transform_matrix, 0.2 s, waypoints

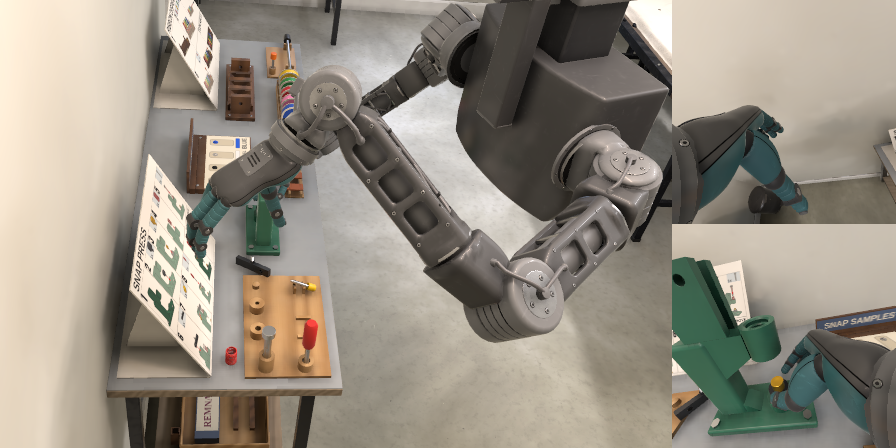R 295 -518 73, 46 54 -71, 80 -60 6, 19, tips 16 23 124, 15 71 125, 6 43 73, -10 41 65. L 634 160 642, 0 0 -100, -100 0 0, 96, tips 15 12 123, 21 -106 124, 4 -106 125, -13 -107 122. Base. Camera 911 862 1319, -39 -65 -65, -90 42 12
right matrix: 0.391 0.800 0.455 0.295 0.596 -0.597 0.537 -0.518 0.701 0.061 -0.710 0.073; gripper: 0.019; thumb: 0.016 0.023 0.124; index: 0.015 0.071 0.125; middle: 0.006 0.043 0.073; ring: -0.010 0.041 0.065
left matrix: 0.000 -1.000 0.000 0.634 -1.000 0.000 0.000 0.160 0.000 0.000 -1.000 0.642; gripper: 0.096; thumb: 0.015 0.012 0.123; index: 0.021 -0.106 0.124; middle: 0.004 -0.106 0.125; ring: -0.013 -0.107 0.122
base: 0.000 0.000 0.000

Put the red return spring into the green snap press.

right matrix: 0.357 0.835 0.419 0.265 0.639 -0.546 0.542 -0.511 0.681 0.074 -0.728 0.083; gripper: 0.025; thumb: 0.016 0.019 0.124; index: 0.015 0.074 0.125; ring: -0.010 0.041 0.066
left matrix: 0.000 -1.000 0.000 0.633 -1.000 0.000 0.000 0.160 0.000 0.000 -1.000 0.642
